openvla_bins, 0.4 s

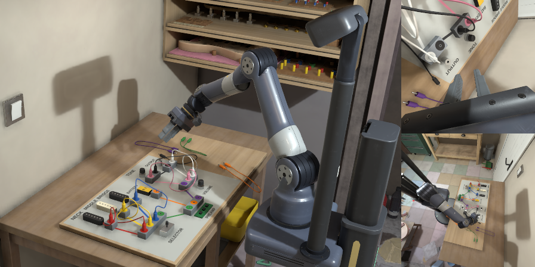R -138 14 2053, -70 71 10, -47 -35 -81, 26. Base. Camera 1035, 5 -90 -43

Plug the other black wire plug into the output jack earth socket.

130 120 145 208 72 123 60 128 128 128
